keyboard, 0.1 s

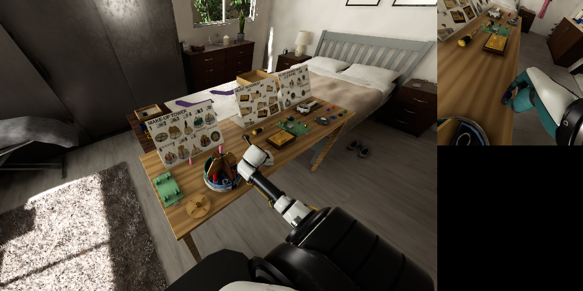R 192 640 545, -14 94 31, 91 0 42, 5, tips 15 32 124, 16 60 125, 7 45 64, -10 42 57, -22 41 51. Base. Head -34 43. Camera 743, -2 69 73, 100 3 0

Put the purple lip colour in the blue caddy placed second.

> a16 r12 s2 q4 x5
